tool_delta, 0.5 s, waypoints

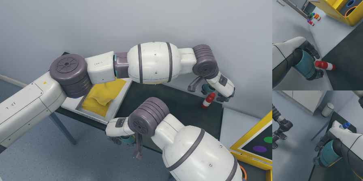R -14 683 211, 19 98 -8, -91 20 37, 21, tips 21 37 153, 30 79 155, 6 79 155. L 373 667 423, 12 95 28, -92 0 38, 43, tips 21 -26 153, 30 -89 155, 5 -90 155. Base. Camera 777, 4 84 55, 100 -4 0

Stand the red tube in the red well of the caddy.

R500500500499500500501t500499499i500501500m500500500 L509500531500500500483t500493500i500510500m500510500 B500500500
